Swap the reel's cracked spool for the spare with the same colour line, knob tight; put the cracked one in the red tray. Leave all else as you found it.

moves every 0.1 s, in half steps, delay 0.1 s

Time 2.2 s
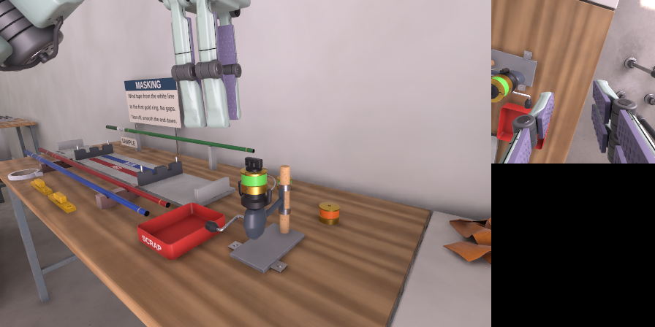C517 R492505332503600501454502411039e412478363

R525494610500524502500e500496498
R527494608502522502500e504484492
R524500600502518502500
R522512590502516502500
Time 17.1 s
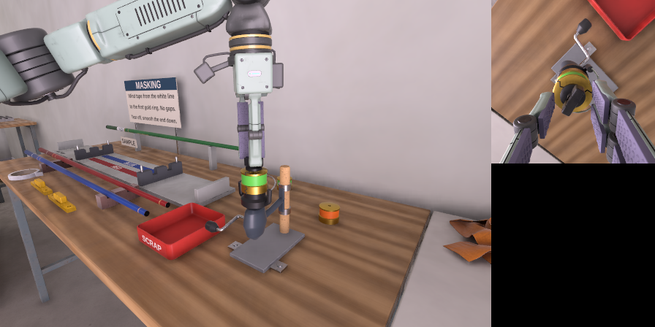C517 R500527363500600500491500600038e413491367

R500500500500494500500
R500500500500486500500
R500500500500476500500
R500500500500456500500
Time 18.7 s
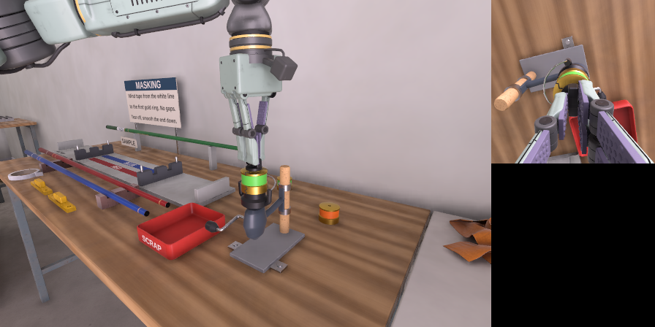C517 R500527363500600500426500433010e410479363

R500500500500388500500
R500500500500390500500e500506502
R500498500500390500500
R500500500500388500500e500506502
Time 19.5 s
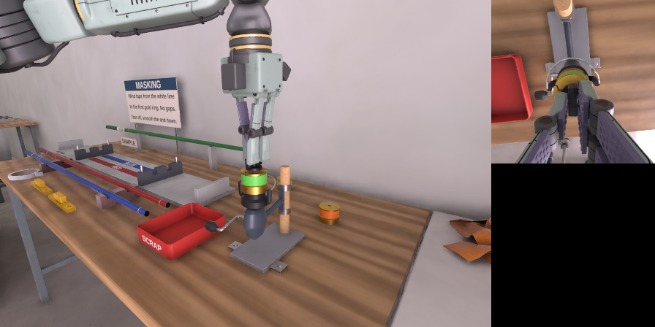C517 R500527363500600500576500435010e410478363

R500500502500388500500e500504502
R500500502500390500500e500504502
R500500502500388500500e500502502
R500498502500388500500e500500500
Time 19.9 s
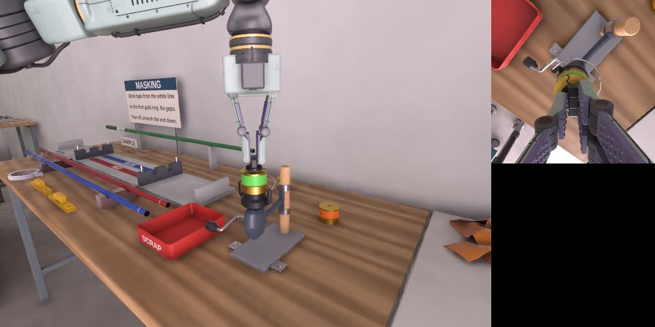C517 R500527363500600500599500513010e410478363

R500498502500390500500
R498500500500390500500
R498500502500398500500e499482492
R498500502500434500500
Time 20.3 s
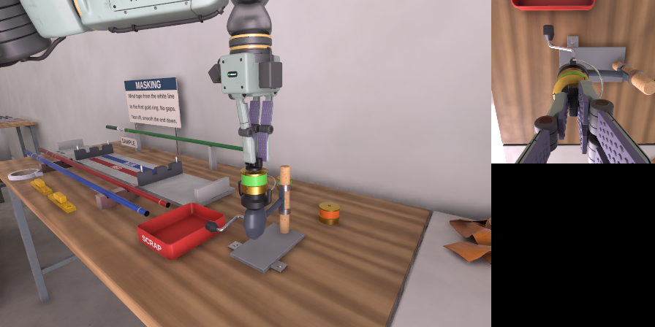C517 R500527363500600500548500588010e410475362

hold
hold
hold
R500500500500506502528
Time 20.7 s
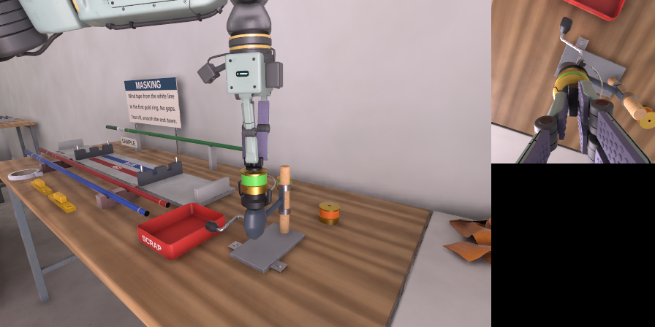C517 R500527363500600500530500595010e410475361

R498500500500516502500
R498500500500536500500e501516508
R500500500500558500500
R502500500502584500500
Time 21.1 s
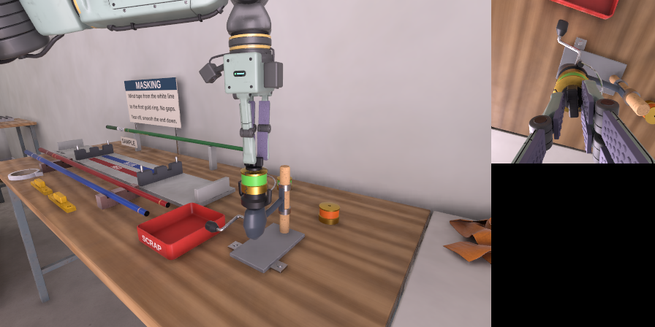C517 R500527363500600500548500588025e410477363

R500500500502604500500
R500500500500610500500
R500500500500614500500
R500500500500614500500
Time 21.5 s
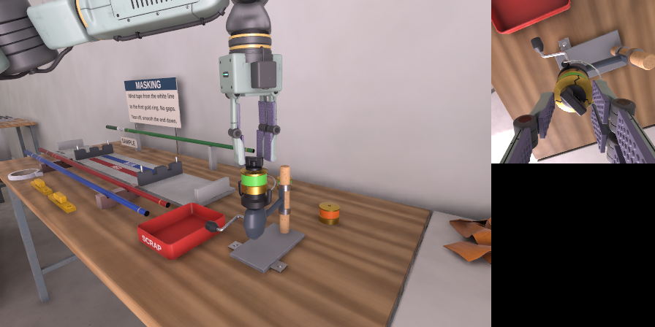C517 R500527363500600500596500529038e411483365

R500500500500612500500e507532510
R500500500500612500500
R500500500502612500500e502500500
R500500500502614500500
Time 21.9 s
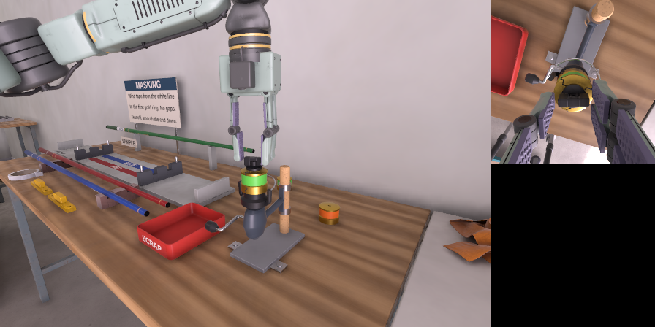C517 R500527363500600500590500456038e412488367

R500500500500614500500e502502500
R500502500500612500500e498492498
R500500500500614500500
R500500498500612500500
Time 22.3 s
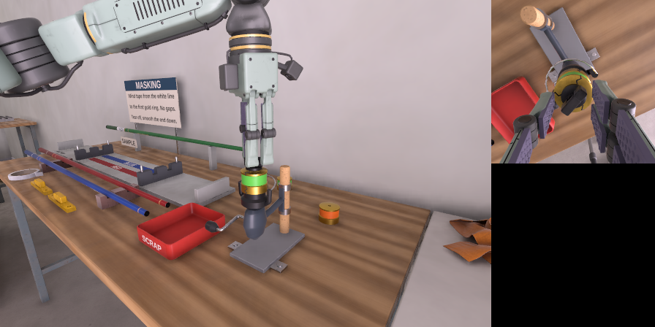C517 R500527363500600500514500401038e412488366

R500502500500612500500e500496498
R500500502502614500500
R500498500502614500500e500500500
R500500498500614500500e498492498
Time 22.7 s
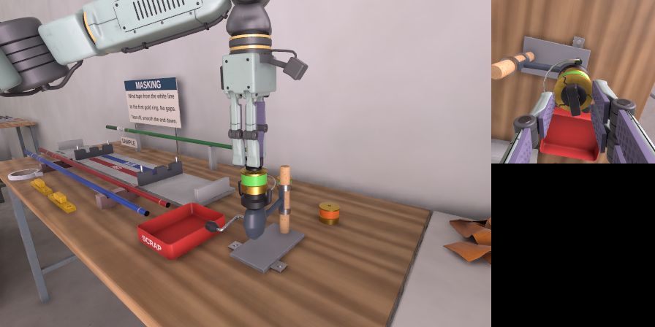C517 R500527363500600500435500424038e412488366

R500500500500614500500
R500500500500614500500e500500500
R500500500500612500500e500492498
R500500500500612500500
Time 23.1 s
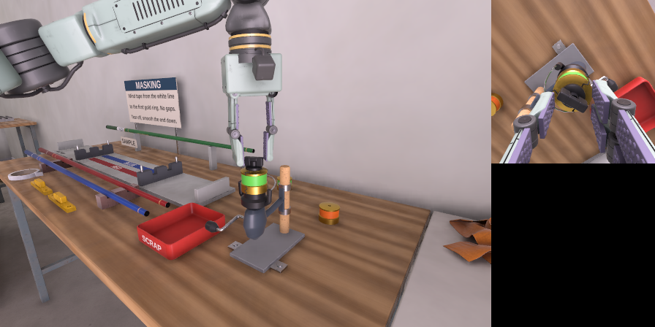C517 R500527363500600500401500489038e412488366

R500500500500612500500e502502500
R500500500500612500500e500494498
R500498500502612500500
R500500500502612500500
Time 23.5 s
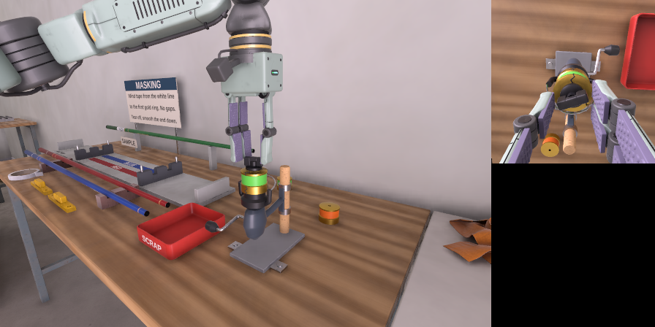C517 R500527363500600500435500576038e412488366

R500502500500604500500
R500500500500564500500
hold
R500500500
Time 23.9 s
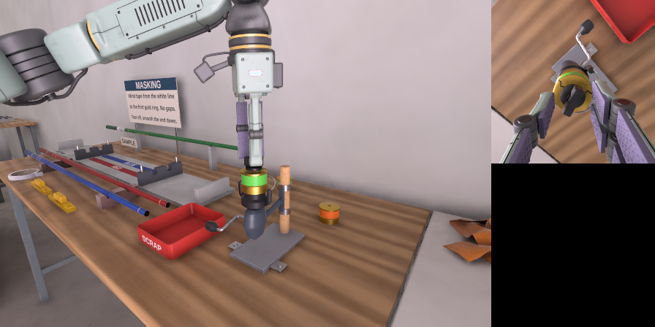C517 R500527363500600500489500599038e413491367

R500500500500500500500
hold
R500500500
R500500500500498500470
R500500500500496500500
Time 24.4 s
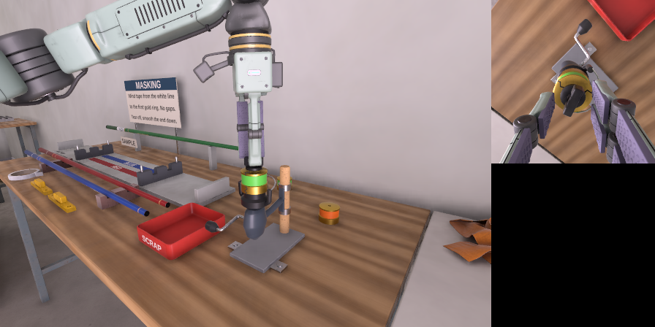C517 R500527363500600500490500600037e413491367

R500500500500494500500
R500500500500488500500
R500500500500476500500
R502500500500456500500
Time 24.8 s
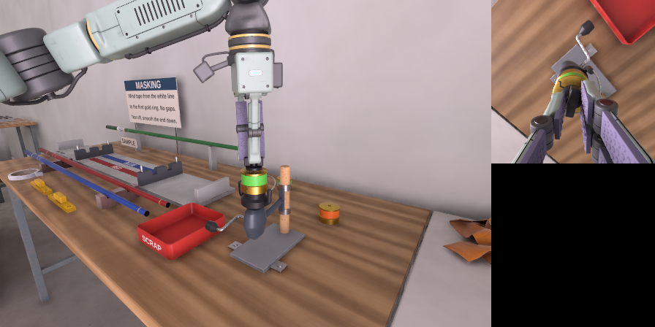C517 R500527363500600500483500599011e413491367

R500500502500434500500
R500500502500414500500
R500500502500398500500
R500500502500390500500
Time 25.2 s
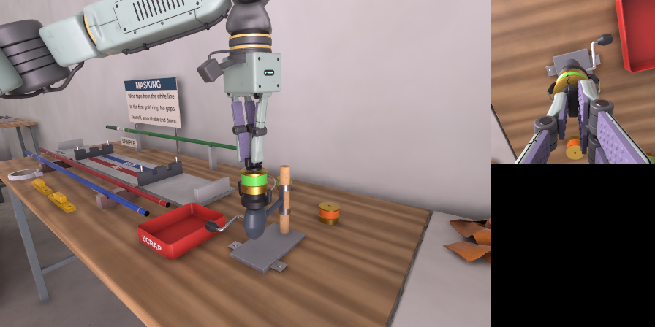C517 R500527363500600500426500568010e412487366

R500500502500388500500e493466490
R500500502500388500500
R500500502500386500500
R500500502500388500500
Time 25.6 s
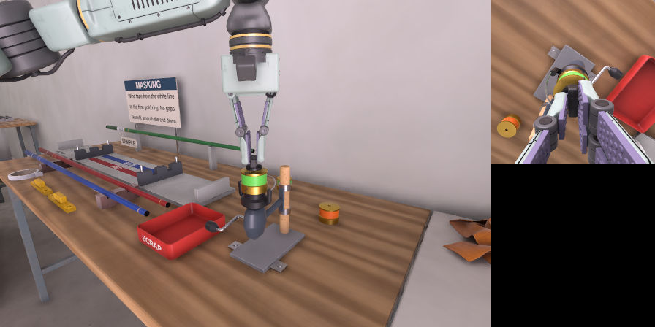C517 R500527363500600500400500500010e411482365

R500500502500388500500e498490496
R498500502500388500500
R498500502500388500500e498500500
R498500502500388500500e500506502
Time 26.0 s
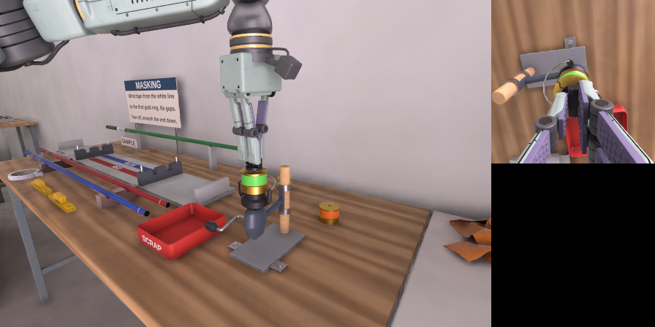C517 R500527363500600500433500425010e410478363

R498500502500388500500e498500500
R498500502500388500500e498504502
R498500502500392500500
R498500500500388500500e498500500
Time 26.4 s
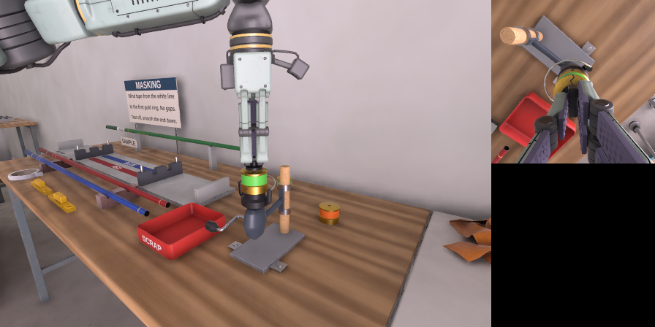C517 R500527363500600500522500402010e410478363

R498500500500388500500e498504502
R498500500500388500500e498500500
R498500500500388500500e498500500
R498500500500388500500e498496498
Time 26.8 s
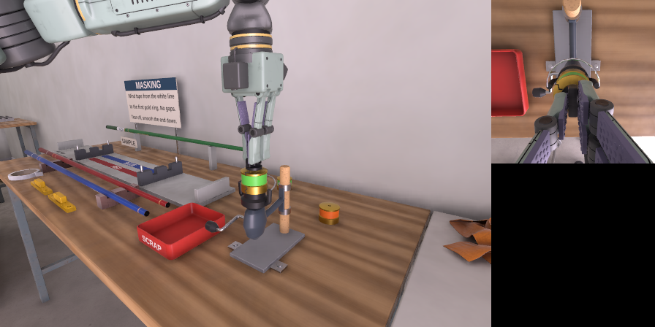C517 R500527363500600500582500443010e410478363

R498500500500390500500e500502502
R498500500500390500500
R500500500500388500500e500504502
R500500500500390500500e500506502
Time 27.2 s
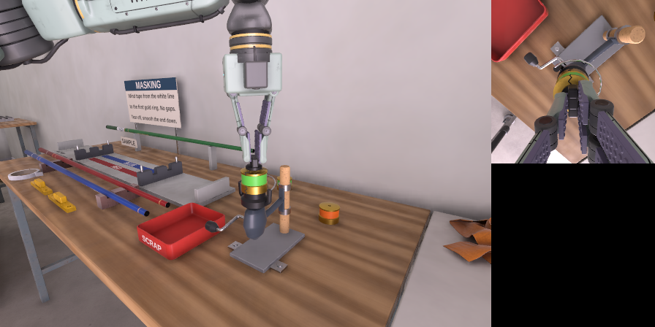C517 R500527363500600500594500533010e410478363

R500500500498388500500
R500500500500388500500e497484492
R500500500500396500500e498500500
R500500500500434500500
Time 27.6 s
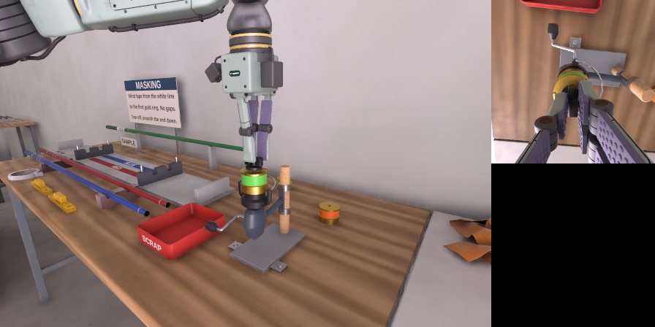C517 R500527363500600500547500588010e410476362

hold
hold
hold
R500500500500506500528
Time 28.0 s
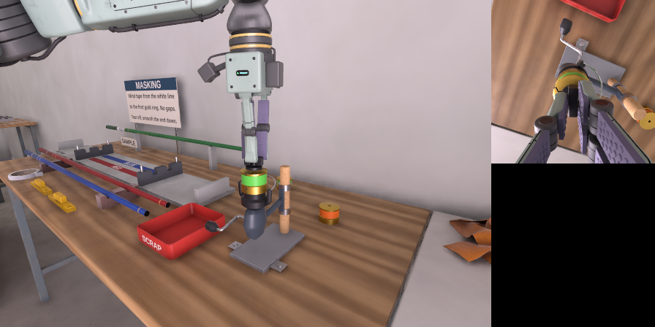C517 R500527363500600500531500595010e410476362

R500500500500514500500
R500500500500534500500
R500500500500558500500
R500500500500584500500
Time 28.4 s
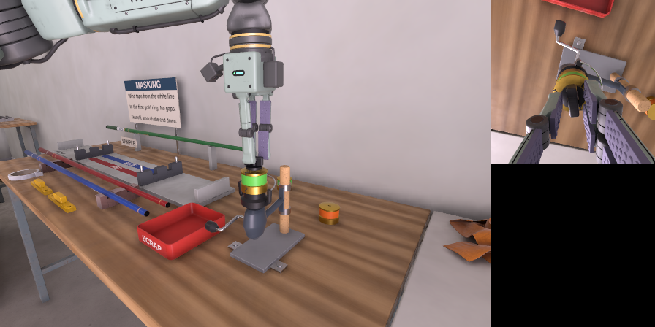C517 R500527363500600500555500584030e410478363

R500500500500602500500e505534512
R500500500500612500500
R502500500500612500500
R500500500500612500500
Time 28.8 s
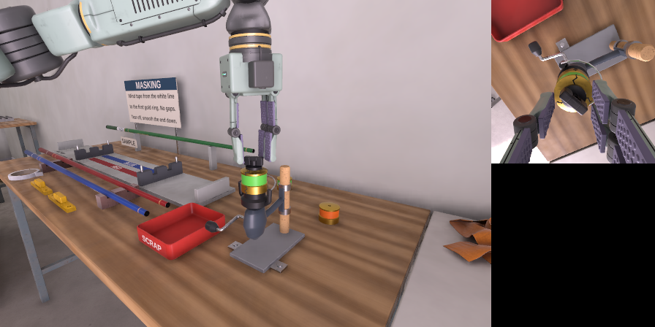C517 R500527363500600500598500519038e412485365

R500500500500614500500
R500500500502612500500e500500500
R500502500502612500500
R500500500500614500500e502508502
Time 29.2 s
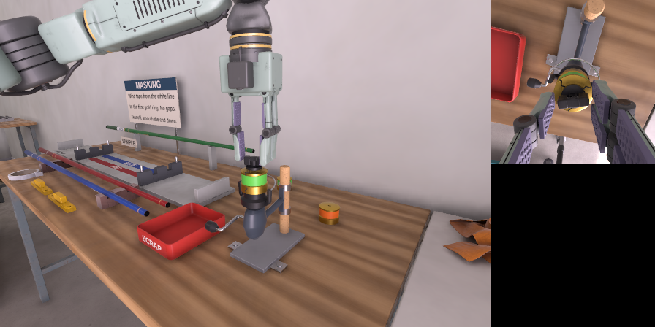C517 R500527363500600500584500446038e412487366

R500500500500612500500e498492498
R500500500500612500500
R498500500500614500500e500504502
R500502500500610500500e498494498
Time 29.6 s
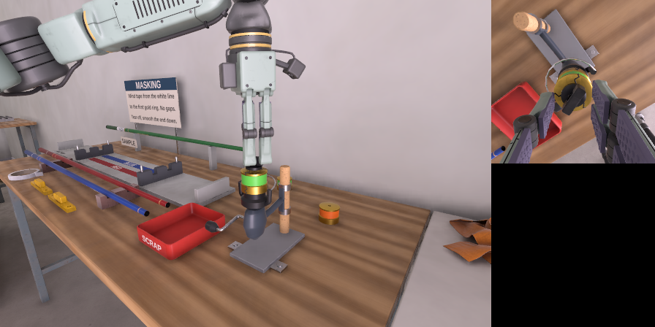C517 R500527363500600500503500400038e412488366

R500500500500612500500
R500498500500612500500e502502500
R500500500500612500500e498492498
R500500500500612500500
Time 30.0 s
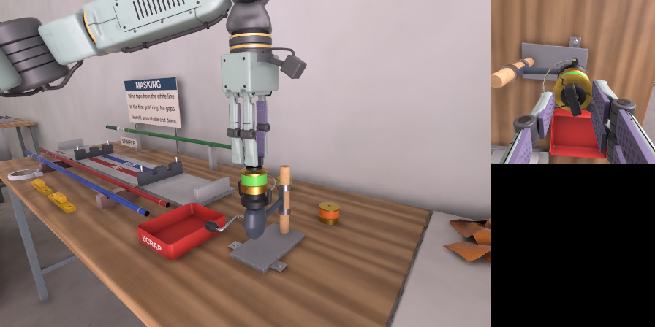C517 R500527363500600500426500432038e412487366

R500500500500612500500e502512504
R500502500500612500500e498498500
R500500500502614500500
R500498500502612500500e500500500
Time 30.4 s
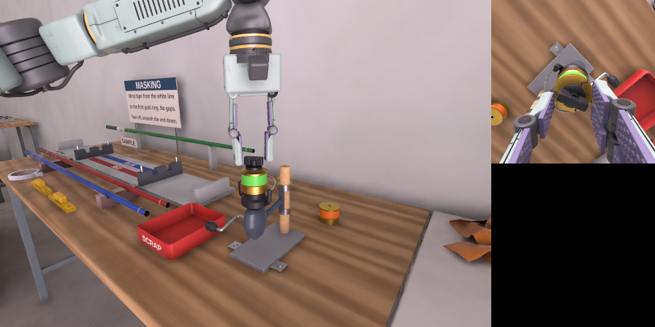C517 R500527363500600500400500501038e412488366

R502500500500614500500e498492498
R500500500500614500500
R498500500500612500500
R500500500500612500500
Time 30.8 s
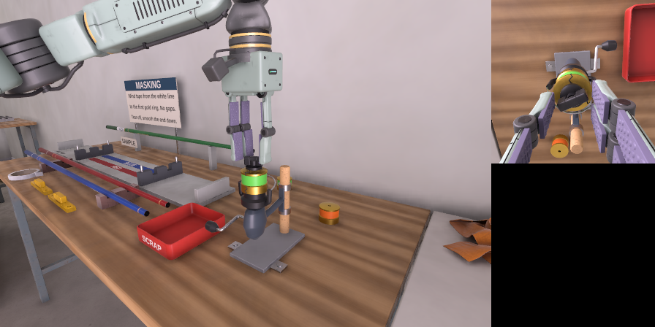C517 R500527363500600500444500583038e412490367

R502500500500606500500e502510502
R500500500500566500500
hold
R500500500500504500500
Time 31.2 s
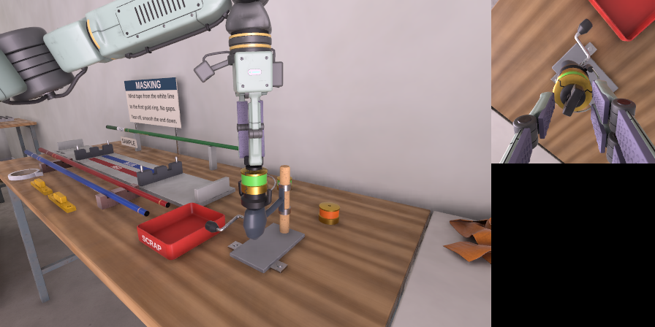C517 R500527363500600500491500600038e413491367

hold
hold
R500500500500496500470
R500500500500492500500
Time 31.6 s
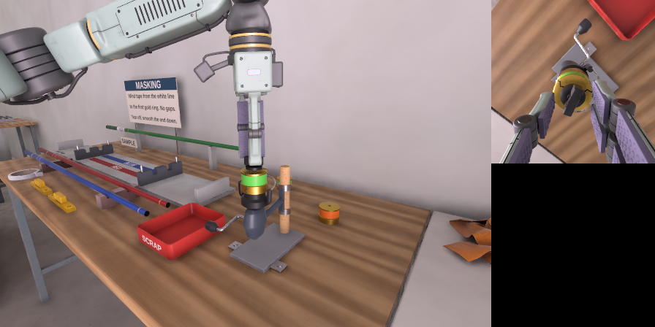C517 R500527363500600500491500600038e413491367

R500500500500486500500
R500500500500476500500
R500500500500456500500e496482496
R500500500500434500500
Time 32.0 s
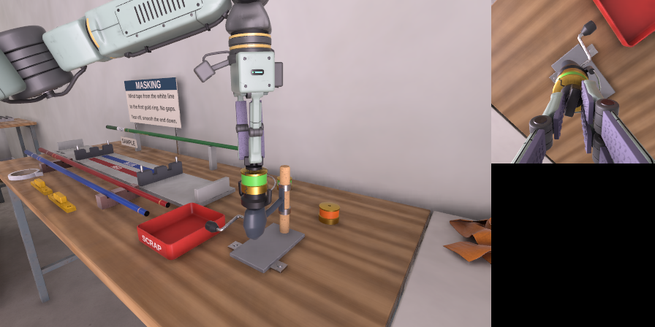C517 R500527363500600500476500597013e413490367

R500500500500414500500
R500500500500400500500
R500500500500390500500
R500500500500390500500
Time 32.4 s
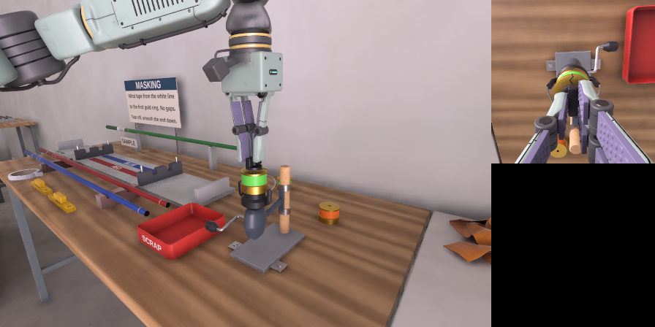C517 R500527363500600500420500559010e411485366

R500500500500390500500
R500500500500390500500
R500500500498390500500
R500500500498388500500e498494496
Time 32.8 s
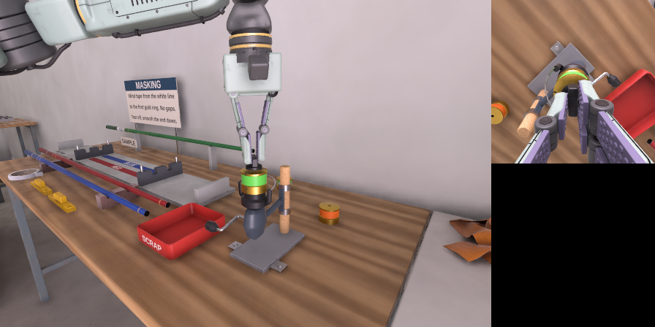C517 R500527363500600500402500479010e410479364

R500500500500390500500e500502500
R500500500500390500500e500506502
R500500500500388500500
R500500500500390500500e500504502
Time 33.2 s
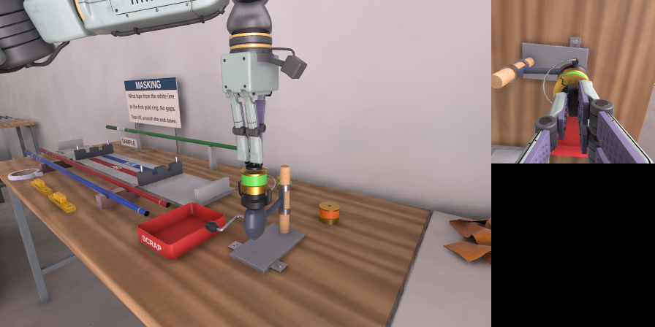C517 R500527363500600500451500413010e410479363

R500500500500390500500
R500500500500390500500e498504502
R500500500500390500500e498506502
R500500500500390500500e498500500
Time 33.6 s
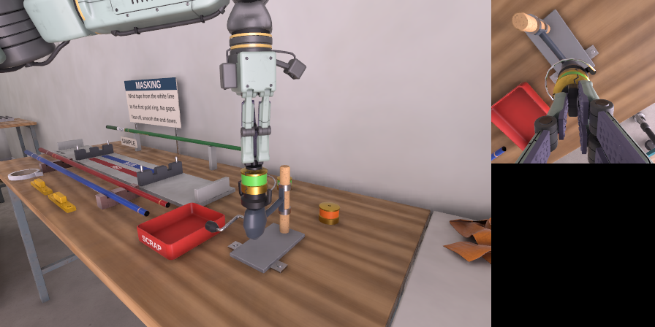C517 R500527363500600500542500409010e411479363

R500500500500388500500e498500500
R500500500500388500500
R500500500500390500500e498504502
R500500500500388500500
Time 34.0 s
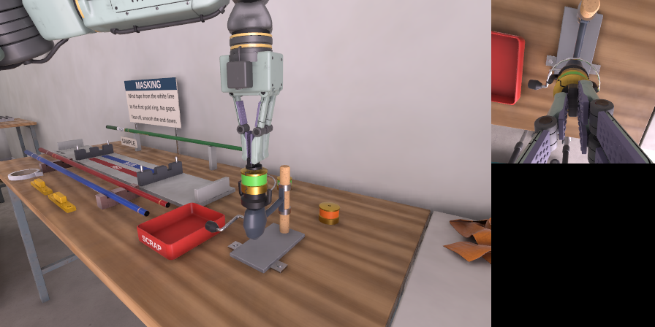C517 R500527363500600500592500461010e410477363

R500500500500388500500e498506502
R500500500500386500500e498504502
R500500500500390500500e498502500
R500500500500388500500e498502500
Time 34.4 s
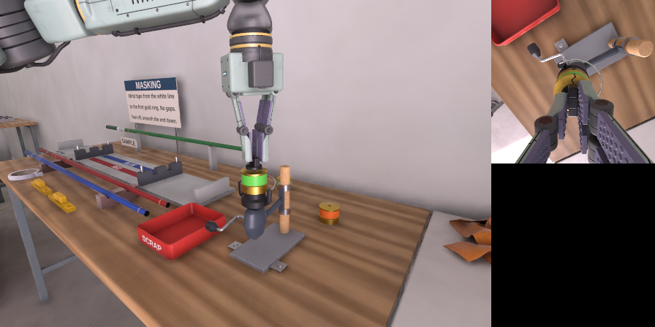C517 R500527363500600500590500544010e411479363

R500500500500388500500
R500500500500396500500
R500500500500438500500
R500500500500478500500
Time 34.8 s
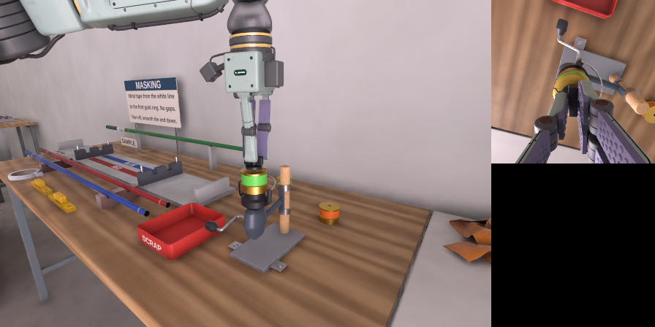C517 R500527363500600500534500594010e410476362

hold
hold
R500500500500508500528
R500500500500516500500
